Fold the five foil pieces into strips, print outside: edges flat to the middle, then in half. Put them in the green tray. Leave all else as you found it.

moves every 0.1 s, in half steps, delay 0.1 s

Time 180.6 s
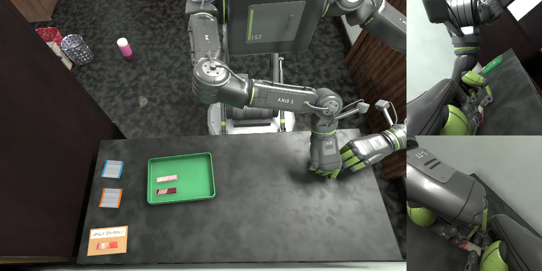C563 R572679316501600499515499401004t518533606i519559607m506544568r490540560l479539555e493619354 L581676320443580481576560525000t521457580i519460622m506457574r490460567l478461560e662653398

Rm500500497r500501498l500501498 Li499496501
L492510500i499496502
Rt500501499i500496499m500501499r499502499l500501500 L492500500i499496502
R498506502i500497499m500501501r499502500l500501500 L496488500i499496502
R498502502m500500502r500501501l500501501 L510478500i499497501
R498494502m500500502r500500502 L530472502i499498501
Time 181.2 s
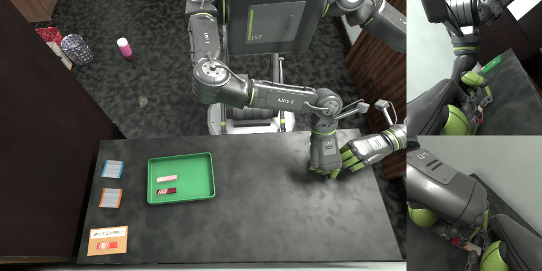C563 R572679316501600499515499401004t518533606i518559607m506544565r490542558l479540553e493619354 L581675320443580481576560526000t521456580i518454624m506457574r490460567l478461560e662652398

R498482502t500500499i500498500m500500502l500500502 L548470508e520476520
R494470502m500500502r500500502 L556470510i500499500
R474464500 L536478506
R452462496498502500500m500500502r500499502l501499501 L512488500
R428460490496502500500e436472504 L500494494500502500500i500498501
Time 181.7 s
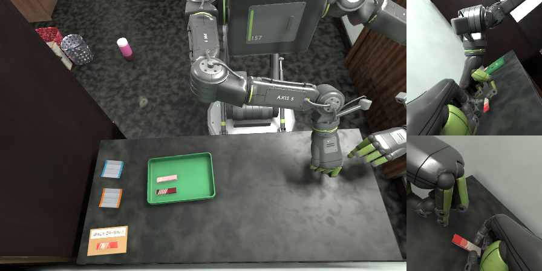C563 R571674316500600500515500401004t518532606i518559608m506544568r490542560l478541555e490616354 L592669321443580481576560526000t521456580i518454624m506457574r490460567l478461560e666648402

R412464488496502500500e420472508 L500496492i500498501
R402478488496502500500e412484512 L502496492500502500500
R400492488t500500501l500500501e412496516 L504496492
R398498488496500500500m500500501e410502522 L504498492500502500500
R396498486496502500500i501497499e410504528 L504498492500504500500
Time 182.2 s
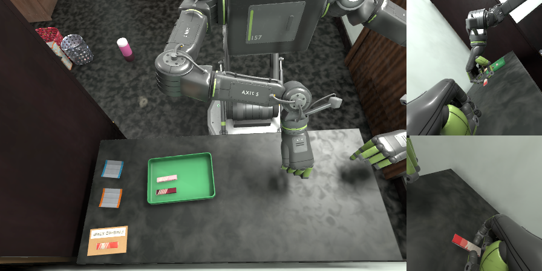C563 R548668312500600496514496401004t518532606i518559608m506544569r490541562l479540556e469611357 L593668319443580482576560525000t521456580i518452624m506457574r490460567l478461560e664648400

R400500488496502498500t500501499e418504532 L502498492
R400498486496502500500 L502496492
R398496486496502500500i500498499 L504496492500502500500
R398498488496502500500 L504498492
R398500488496502500500e428508550 L504498492498502500500
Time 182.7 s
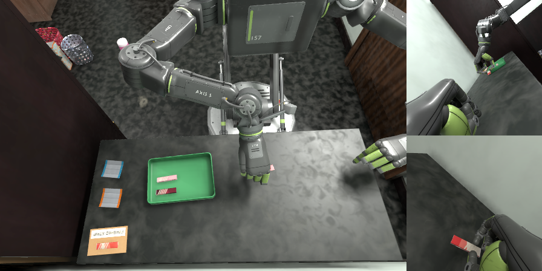C563 R520667308501600492512492401004t518532607i519558608m506544570r490541562l478540556e445613367 L594668316442580484577560523000t521456580i518452624m506457574r490460567l478461560e663649397

R398498486496502500500e432504554 L504498492498502498500
R398496486496502500500e440506554 L504496492500502498500
R398498486496502500500e446508554 L502498492500502500500
R398498486496502498500 L504498492500502500500
R398500486496502498500 L504498492500502500500
